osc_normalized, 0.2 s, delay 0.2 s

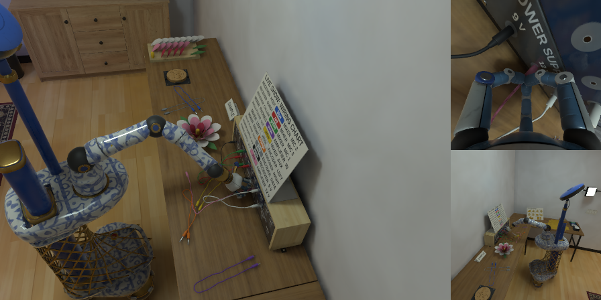R 715 -311 46, 62 -22 -75, 5 -95 32, 0, tips 0 -10 133, 5 3 130, -8 6 134. Base. Camera 49 -1073 1430, 38 56 -74, 86 -51 5

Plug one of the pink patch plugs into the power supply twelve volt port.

[0.000, 0.000, 0.000, 0.000, 0.000, 0.000, 1.00, 0.000, 0.000, 0.000, 0.000, 0.000, 0.000, 0.000, 0.000, 0.000, 0.000, 0.000, 0.000]
